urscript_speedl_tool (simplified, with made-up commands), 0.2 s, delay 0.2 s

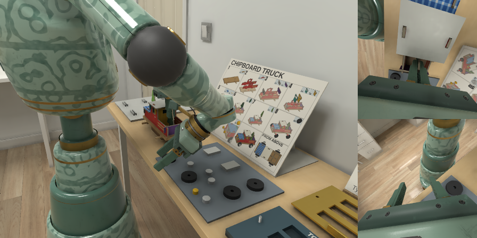R -49 379 617, -72 70 3, 4 0 100, 62. L -28 350 871, 1 100 0, 89 0 45, 4. Base. Camera 450, 0 39 92, 100 0 0

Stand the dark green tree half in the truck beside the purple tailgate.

right: speedl(in_tool([0.000, 0.000, 0.000, 0.00, 0.00, 0.00]), a=5)
right: rq_move(111)
left: speedl(in_tool([-0.002, 0.002, 0.020, 0.00, 0.00, 0.00]), a=5)
left: rq_move(255)
set_base([0.000, 0.000, 0.00])
